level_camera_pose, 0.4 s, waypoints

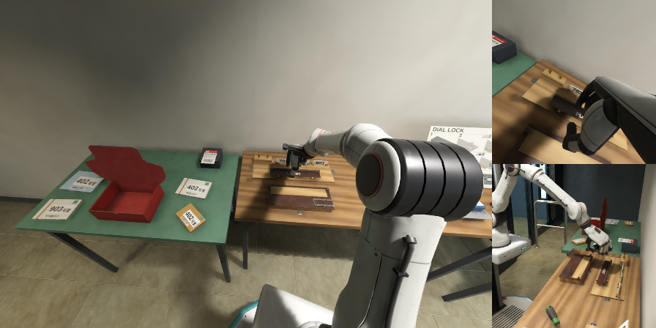R 209 650 629, -18 98 -7, 8 9 99, 21, tips 23 37 155, 24 97 157, 9 62 105, -14 57 94, -31 55 84. Base. Camera 741, 0 69 72, 100 0 0
R552663407482598493508509599021t500500500i500500500m500500500r500500500l500500500 B500500500

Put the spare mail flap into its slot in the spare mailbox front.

R567675423482598494508507599021
